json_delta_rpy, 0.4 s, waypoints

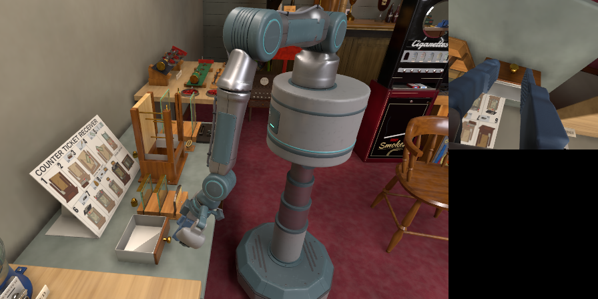R 510 367 76, 50 -5 -86, 14 99 2, 40. Base. Camera 414 949 743, -6 -85 -52, -100 5 2

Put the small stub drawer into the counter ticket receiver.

{"arm": {"position": {"x": 38.1, "y": -11.2, "z": -54.4}, "rotation": {"roll": -1.2, "pitch": 0.3, "yaw": -0.1}}, "base": {"forward": -0.1, "left": -0.1, "turn_left": 0.0}}
